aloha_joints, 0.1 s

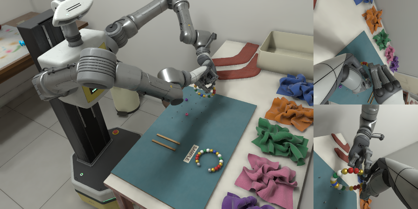R joints 117 37 -124 103 -28 -28 125, 650 132 122, 61 26 -75, 20 87 46, 0, tips 18 38 122, 19 62 123, 7 47 77, -10 44 69. L joints 92 83 -94 125 117 -17 115, 604 138 138, 1 -100 -7, -58 -6 81, 1, tips 17 -38 134, 17 -63 135, 7 -49 68, -11 -47 60. Torso joints 513. Camera 888 -717 786, -41 64 -65, 89 45 -11
[1.603, 1.440, -1.637, 2.188, 2.038, -0.296, 2.003, 0.01, 0.017, -0.038, 0.134, 0.017, -0.063, 0.135, 0.007, -0.049, 0.068, -0.011, -0.047, 0.060, 2.041, 0.640, -2.168, 1.804, -0.483, -0.493, 2.188, 0.00, 0.018, 0.038, 0.122, 0.019, 0.062, 0.123, 0.007, 0.047, 0.077, -0.010, 0.044, 0.069, 0.513]

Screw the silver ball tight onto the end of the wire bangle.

[1.604, 1.438, -1.639, 2.187, 2.036, -0.294, 2.005, 0.00, 0.024, -0.054, 0.129, 0.020, -0.046, 0.128, 0.007, -0.049, 0.068, -0.011, -0.047, 0.060, 2.057, 0.578, -2.204, 1.926, -0.197, -0.848, 2.287, 0.00, 0.018, 0.046, 0.120, 0.020, 0.056, 0.120, 0.007, 0.047, 0.074, -0.010, 0.044, 0.066, 0.513]
